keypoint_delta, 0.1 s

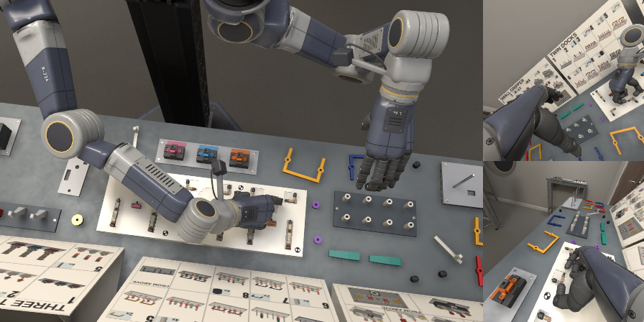R 61 979 284, 6 87 49, 99 0 -12, 19, tips 17 23 106, 17 71 107, 6 43 74, -10 40 66, -22 39 59. L 245 725 290, 0 100 0, 12 0 99, 96, tips 15 12 123, 21 -106 124, 4 -106 125, -13 -107 122, -28 -104 102. Base. Camera 1006, 2 93 36, 100 -2 0

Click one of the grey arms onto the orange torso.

R500507500506499498497499499t500500500i500499500m501500500r500500500l501500501 L500500500500500500500500500 B500500500
